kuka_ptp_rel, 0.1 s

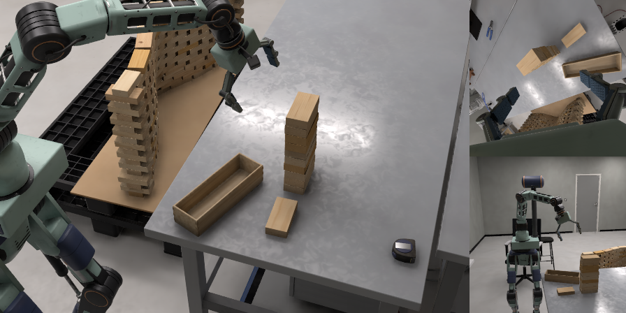R joints 0 33 45 77 -16 56 65, 560 364 391, 20 36 -91, -35 -85 -41, 138. Torso joints 381. Camera 971 -830 1306, -27 69 -67, 94 35 -3

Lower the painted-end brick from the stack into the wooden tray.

PTP_REL {A1 -5.00, A2 2.59, A3 -2.28, A4 -4.22, A5 -4.20, A6 2.09, A7 0.47}
